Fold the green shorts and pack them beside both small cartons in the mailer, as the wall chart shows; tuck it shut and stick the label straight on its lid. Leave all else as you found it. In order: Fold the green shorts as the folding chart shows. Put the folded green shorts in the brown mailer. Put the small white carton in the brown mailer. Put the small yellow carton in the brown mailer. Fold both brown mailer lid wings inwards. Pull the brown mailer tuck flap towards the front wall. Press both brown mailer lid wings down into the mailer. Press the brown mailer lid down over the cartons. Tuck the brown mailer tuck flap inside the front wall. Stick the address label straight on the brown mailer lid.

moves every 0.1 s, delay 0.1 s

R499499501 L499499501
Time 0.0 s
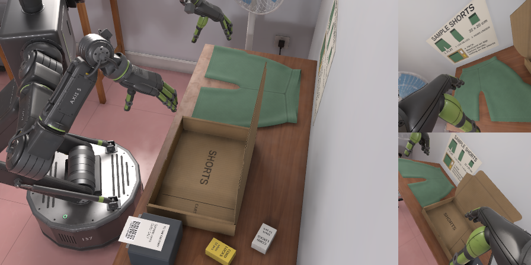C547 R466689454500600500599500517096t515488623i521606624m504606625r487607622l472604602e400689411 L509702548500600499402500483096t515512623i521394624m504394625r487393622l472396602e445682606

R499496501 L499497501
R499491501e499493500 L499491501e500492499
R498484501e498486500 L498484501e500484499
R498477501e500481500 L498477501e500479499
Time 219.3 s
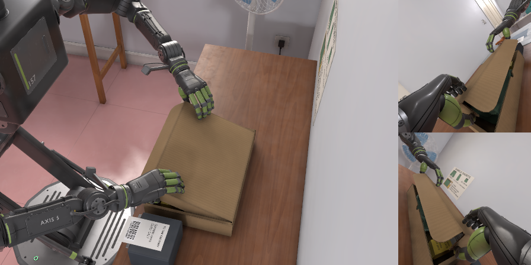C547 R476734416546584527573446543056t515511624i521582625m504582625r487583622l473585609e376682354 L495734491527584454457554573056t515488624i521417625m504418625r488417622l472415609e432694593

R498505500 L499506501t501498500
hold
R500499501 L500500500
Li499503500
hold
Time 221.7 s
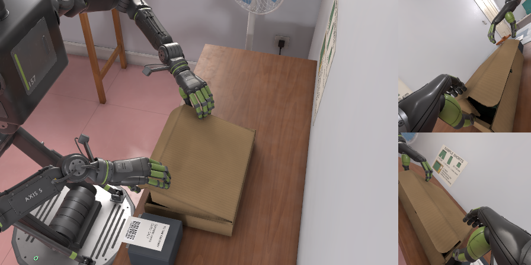C547 R466726418537593509590462520068t515505625i521588625m504588625r487589622l473590609e371686354 L496736493529583453458555572056t515489624i521418625m504418625r488417622l472415609e433691595

R500500525499513505500
R503501532499513505500r500501500
R505501537499513505500
R506501537499512505500
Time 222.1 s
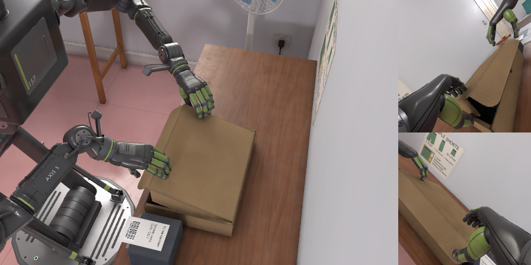C547 R467726430530595501595470501069t515505625i521589625m504589625r487589622l473590609e385697362 L496736493529583453458555572056t515489624i521418625m504418625r488417622l472415609e433691595

R506501532499510504500
R505501527500508502500e530513532
R505502523500507502500e524509528
R505503520500506502500e520508526
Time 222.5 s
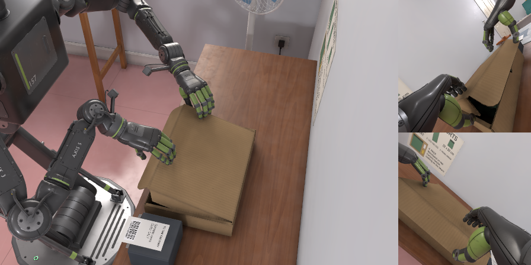C547 R470727445525597496596475486069t515505625i521589625m504589625r487590622l473590609e405708382 L496736494528583452458555572056t515489624i521418625m504418625r488417622l472415609e432690595

R505503517500505501500
R505503515500504501500
R504503513500504501500
R504503511500503501500
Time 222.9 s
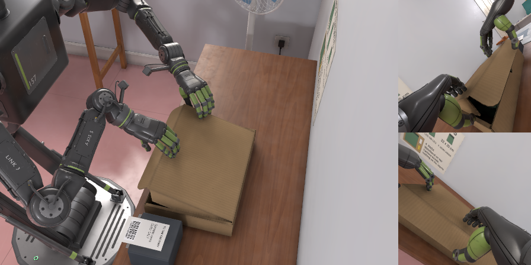C547 R472729452522597495595477479069t515505625i521589625m504589625r487590622l473590609e411711391 L496736494528583452458555572056t515489624i521418625m504418625r488417622l472415609e432690595

R504503510500502500500
R503502508500502500500
R502502506
R502502504501501500500
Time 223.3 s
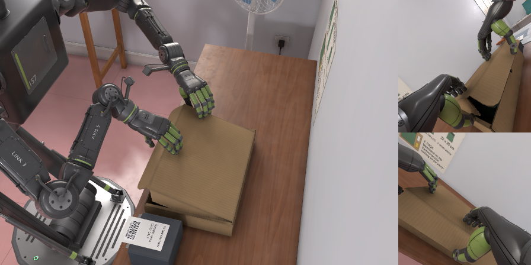C547 R474731456522597494595478476069t515505624i521589625m504589625r487590622l473590609e413712396 L496736494528583452458555572056t515489624i521418625m504418625r488417622l472415609e432690595

R501500503
hold
R499499499
hold
hold
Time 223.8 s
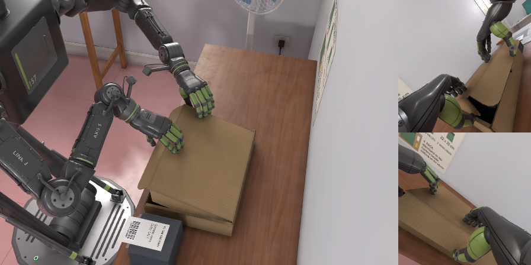C547 R474731457522597495594478476069t515505624i521589625m504589625r487590622l473590609e413712397 L496736494528583452458555572056t515489624i521418625m504418625r488417622l472415609e432690595

hold
R499500499
R499500498
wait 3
L500496501i500504499l500501500
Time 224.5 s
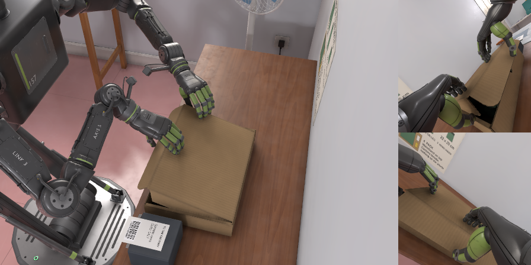C547 R474731457522597495594478476069t515505625i521589625m504589625r487590622l473590609e413712397 L496736494528583452458555572056t515489624i521418625m504418625r488417622l472415609e432690595

L500493502501499500500t500499500i500503500r500505500l500505500
L500490502501498501500t500494500i500502500m500501500r500506500l500506500
L501489502501498501500t500499500m499500500r500501500l500501500
L502487501502498501500t500495500i500502500m500502500
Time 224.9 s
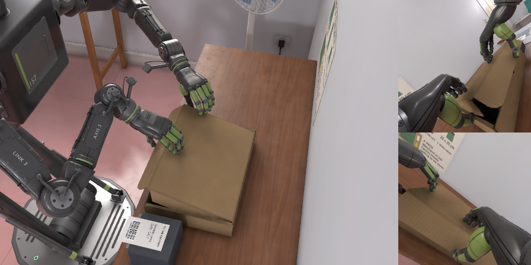C547 R474731457522597495594478476069t515505625i521589625m504589625r487590622l473590609e413712397 L497733495528584454456554572051t515485624i521421625m504419625r488422622l472420609e431691596

L502487500502498501500t500501500i500500501m500500501r500499500l500499500
L503488499502497501500t500495500i500502500m500501500
L505490499503496501500t500499500m500504500r500502500l500502500
L506493497503496502500t500496499i500503499m500502499
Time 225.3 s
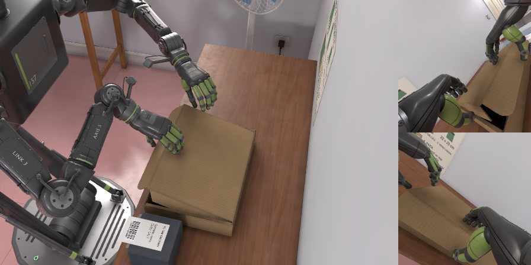C547 R474731457522597495594478476069t515505625i521589625m504589625r487590622l473590609e413712397 L499728495529586459451550571046t515483625i521423625m504420625r488421622l472419609e431692595

L507495495503496503500t500498500i500503500m500504500r500504500l500504500
L511496490504494503500t500495499i500503500m500501500
L515498484505493503500t501487498i500507499m500504499r500506500l500505500
L519498477505493503500t500497500i500503500m500505500
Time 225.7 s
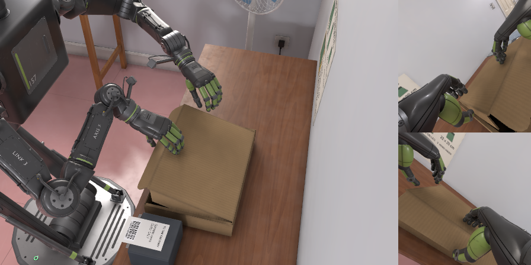C547 R474731457522597495594478476069t515505624i521589625m504589625r487590622l473590609e413712397 L504727492527590466443544570036t516477623i521427625m504424625r488425622l472424609e436698588

L522498471505492504500t499499501i500504500r500506500l500505500
L525498466505491505500t499501502i500503501m500504501l501504500
L527498463505491505500t499498500i500504500m500505500r500506500l501505500
L527498462505491504500t500496500i500504500m500505500l500505500
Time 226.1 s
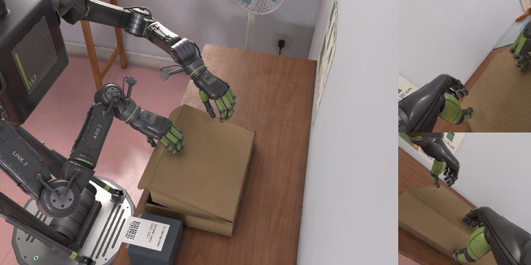C547 R474731457522597495594478476069t515505624i521589625m504589625r487590622l473590609e413712397 L516727478524594476431533565029t515475625i521432625m504430625r488432622l473429609e447704568

L526498462505491504500t500495500i500505500m500505500r500505500l500505500
L524500462504492504500i500504500m500505500l500504500
L523502462503493503500t500496500i500505500m500505500r500504500l500505500
L523507460503493503500t500496500i500504500m500505500
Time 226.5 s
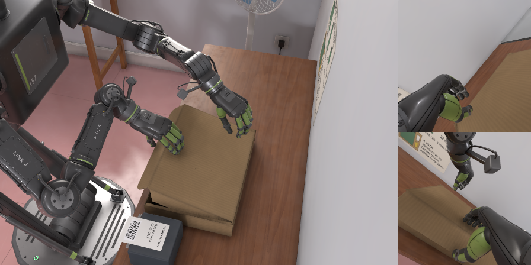C547 R474731457522597495594478476069t515505624i521589625m504589625r487590622l473590609e413712397 L526728463520597484423525558019t515470625i521437625m504435625r488437622l472434609e455703550

L523512458503492503500t500492498i500504499m500502499r500504500l500504500
L521516460502493502500t502481494i500509497m500505498l500503500
L517518466502495502500t500498500i500501500m500501500r500504500l500504500
L511517477501496501500t500495499i500503500m500502500
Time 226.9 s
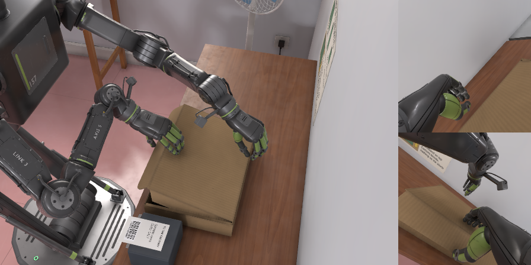C547 R474731456522597495594478476069t515505625i521589625m504589625r487590622l473590609e413712397 L536735444515598491415518550000t516457622i521444624m504441624r488441622l472440609e459696520

L506514488t499505503i500500502m500502501
L502512496500499499500t500499500i500501500m500501500
L500510499t501491497i500505498m500503499
L498508500t500499500i500501500m499500500
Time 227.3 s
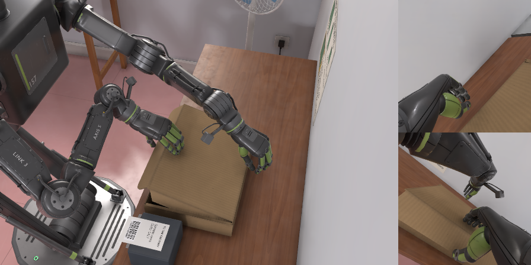C547 R474731456522597495594478476069t515505624i521589625m504589625r487590622l473590609e413712397 L538741440515598492414517548000t516457623i521445624m504442625r488443622l472442609e458695513

L498507501t500497499i500503500m500501500
L498506501t500502501i500501500m500499501
L497505501r500505500l500505500
L497503501t501490497i499506498m500503499
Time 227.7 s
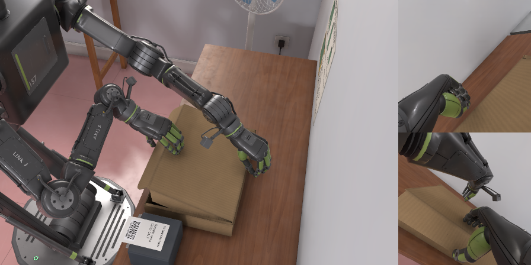C547 R474731456522597495594478476069t515505625i521589625m504589625r487590622l473590609e413712397 L538744440515598492414517548000t515458623i521446625m504442625r488444622l472443609e457696512

L497502502t500499501i500503500m500505500r500505499
hold
Rm501499500 Li500504500m500504501r500501500
Lt501496499i500503499m500501500
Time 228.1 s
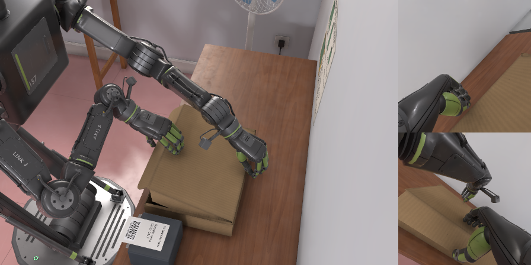C547 R474731456522597495594478476069t515505625i521589625m504589625r487590622l473590609e413712397 L537745441516598492414518548000t515458624i521447626m504447625r488449621l472447609e457697513

Lt502483493i499509496m500503498
Rm500499500 Lt502480492i499511495m500504497
R500499501 L498500501t501491497i499506498m500501499
R501499500 L497501501t501498500i500503499m500499500
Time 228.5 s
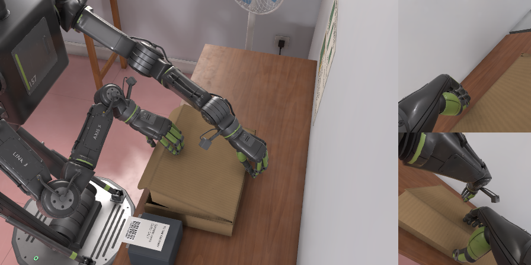C547 R474731456522597495594478476069t515505624i521589625m505589625r487590622l473590609e413712397 L537745441515598492414518548000t514454623i521447626m503448624r488449622l472447609e457697513

R501499500499500499500 L497502501t501499499i500503499
R501500500499500498500 L497501501
R501501500499500496500m500501500 L498500501t501498499
R501502500499500495500
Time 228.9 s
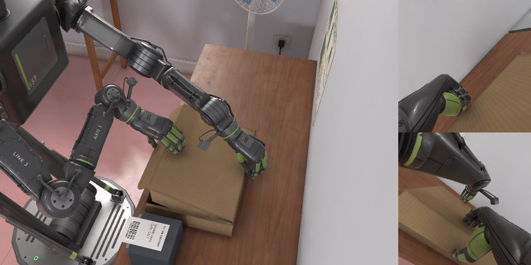C547 R475731456525597494594474476069t515504624i521589625m504589625r487590622l473590609e413713396 L536747441515598492414518548000t514456623i521447626m504448624r488449622l472447609e456698514

R501502500499500495500
R501502500499500496500
R502503499499500496500e500498497
R503503499499500496500
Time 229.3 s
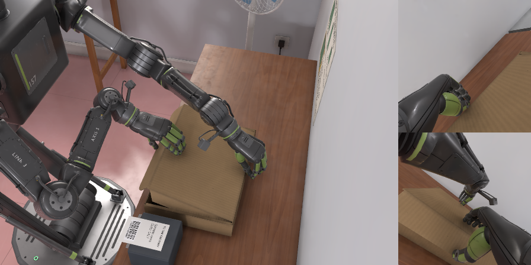C547 R476733456531595492592468477070t515503624i521589625m504589625r487590622l473590609e412713395 L536746441515598492414518548000t514456624i521447626m504448624r488449622l472447609e456698513

R504502499499500496500
R503502499499500497500
R503502500499500498500
R503501500499500498500t500503500
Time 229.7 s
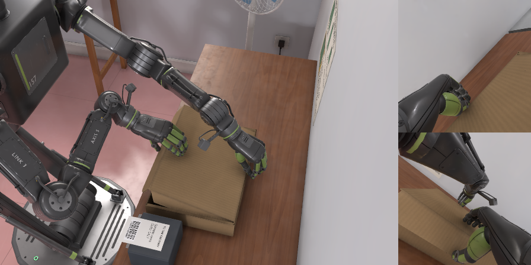C547 R478733455535593491591464477072t515502624i521589625m504589625r487590622l473590609e411713395 L536746441515598492414518548000t514456624i521447626m504448624r488449622l472447609e457698513

R503501499
R504501499t501505500
R504501499500500499500
R504500499t501506501
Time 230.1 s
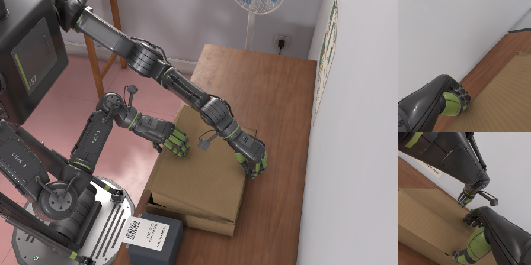C547 R480734455535593491590463477073t515501624i521589625m504589625r487590622l473590609e411713395 L536746441516598492414518548000t514456623i521447626m504447624r488449622l472447609e457698513

R504500499t501507501
R504500499t501508501
R503500499t501509501
Li500503499
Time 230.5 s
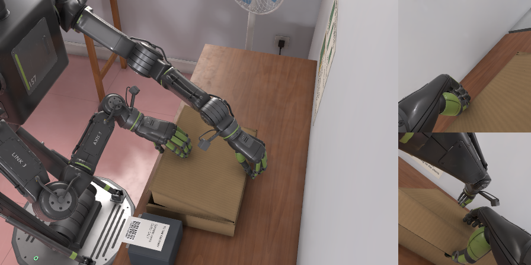C547 R481735455536593491590463477073t515501624i521589625m504589625r487590622l473590609e411713395 L536746441516598492414518548000t514455623i521446626m504447625r488449622l472447609e457698513

Rt501509500 Lt502487494i499509496m501504498
Rt501510500 Lt504475487i499516493m501508497
Lt504474486i498517493
Lt503485492i497511496m500505498
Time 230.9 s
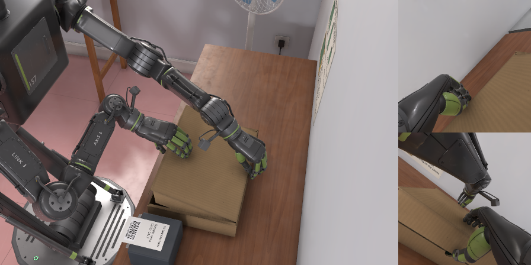C547 R481735455536593491590463477069t515506624i521589625m504590625r487590622l473590609e411713395 L536746441515598492414518548000t515449621i525450624m504448625r488449622l472447609e457698513

Lt500500499i496502499m500502499r500504500l500504500
L498499501t499511504i497498501m500499500
Rt500505501 Lt499512504i499498501m500498501
Li500498501
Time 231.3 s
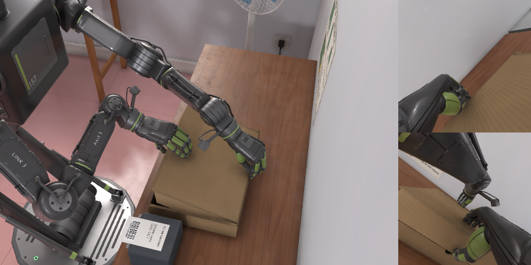C547 R481735455536593491590463477068t515506625i521589625m504590625r487590622l473590609e411713395 L536746441515598492414518548000t514445618i523450625m504450624r488453622l472450609e456698513

Lt499511503
Rt500504500 Lt498511503i501498501
hold
Li501497501
R501499500 Lt497510503
R502499500500500499500t500503500 L498499501i501496501
R502500499500500498500 L497500501t497511503
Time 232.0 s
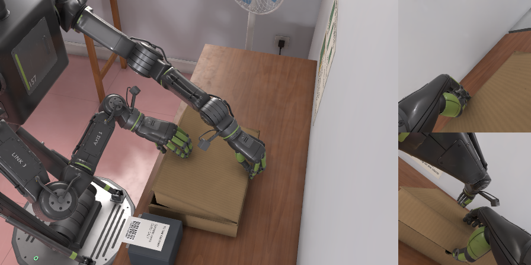C547 R481735455536593491590463477069t515505625i521589625m504590625r487590622l473590609e411713395 L536746441515598492414518548000t514446617i524450625m504451624r488453622l472451609e456698514

R503500499t500504500 L497500501t496511503i502496501
R503500499499501498500 L497500501t496511503
R503500499 Lt497504502i500502499m500498501
R503500499499500498500 L497500500t499492497i498511496m500501499r500496500l500498500
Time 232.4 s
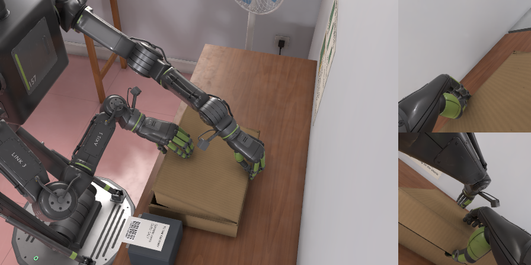C547 R482735454538592490589461477071t515503624i521589625m504590625r487590622l473590609e411713395 L536747441516598491414518548000t515447616i525446626m504451623r488453622l472451609e456698514

L496500501t502481491i495519492m501505497r500500499l500499500
R502499499500500498500t500507500 Lt502481491r500501500l500501500
Li498519491
Rt500508501 Lt505484491i502521490
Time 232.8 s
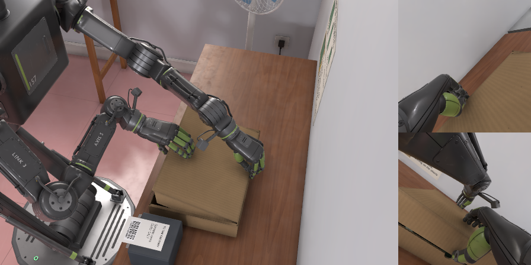C547 R483735454539591490589459478072t515503624i521589625m504590625r487590622l473590609e411713395 L535747441516598491414518548000t512443615i519446626m503449624r488452621l472450609e456699515

R501500500 Lt506484492r501505497
hold
Li502521491
Rt500508500 Lt506485490r501504498
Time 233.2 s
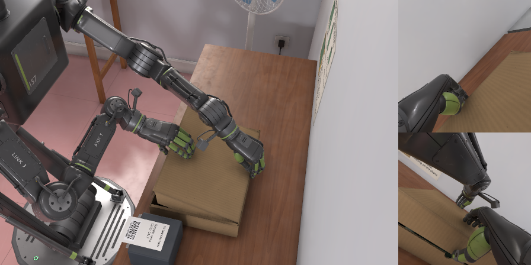C547 R483735454540591490589459477071t515503625i521589625m504590625r487590622l473590609e411713395 L535747441516598491414518548000t511441616i518446626m502447625r488453621l472451609e456699515

R501499500 L498499501t505492495i502517494m502507497r501503499
R502499499 Lt502500499i501512497m501505499r500502499
R503499499499500498500t501508500 Lt500508502i500507498m500502500r500501500
R504499499t501509500 L496500500t498514504i497501499m500499500r500499500
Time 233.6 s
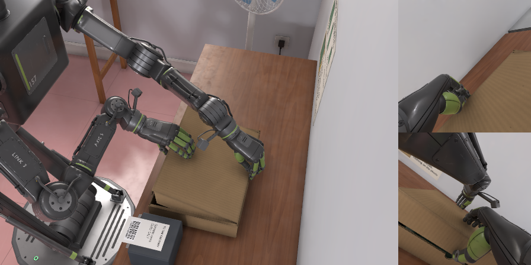C547 R484735454540591490589459478071t514503624i521589625m504590625r487590622l473590609e411713395 L536747441516598491414518548000t515443617i525447627m503449625r488454621l472451609e456699515

R504499499 Lm500498500
Rt501510501 Lt500505503i498506499m501500500r500501500
R502499499500501498500 Lt502492498i497513495m501503498r500502499
Rt502511501 Lt503482491i496520491m501507496r501504498
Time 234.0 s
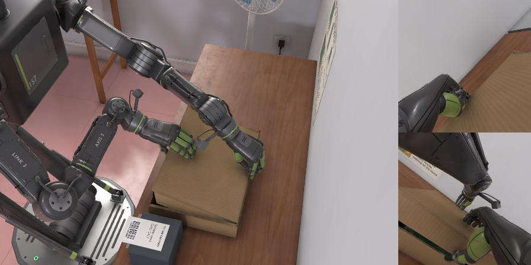C547 R485735454540591490588458478072t514503624i521589625m504590625r487590622l473590609e411713395 L535747441516598491414518548000t515445617i524446627m504449625r488453621l472451609e456699515

Lt503482490i496520490
Lt504483490i497521490
L497500501
Lt507484491i501521490
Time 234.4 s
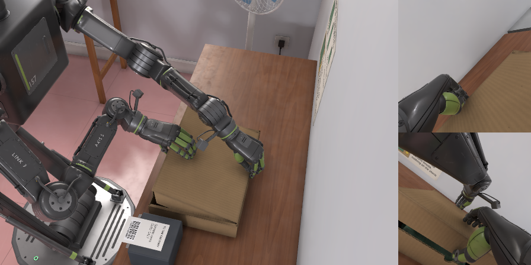C547 R485735454541591489588458477070t515504625i521589625m504590625r487590622l473590609e411713395 L535747441516598491414518548000t512441616i520447626m502448625r488454621l472451609e456699515

hold
Rt502511500 Li499521490
R501500500 Lt505487492i500519492m502508496r500503499
R500502500500500498500 Lt503495496i500514495m502505497r500502499
R499503500 Lt502502500i502510498m501503499r500501500
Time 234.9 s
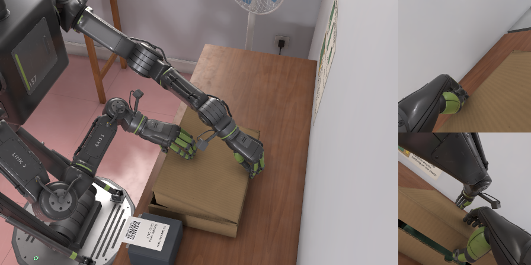C547 R485736454542590490588457478068t515506624i521589625m504590625r487590622l473590609e411713395 L535747441516598491414518548000t512441617i519446626m502448625r487453621l472451609e456699515

R499503500499500498500t502508500 Lt502510503i503505499m501501500r500501500
R499503500499500497500 Lt499513504i499502499r501500500
R499504500 Lt499512504i499502499m500499500
R499504500500500498500t501506500 Li500502499
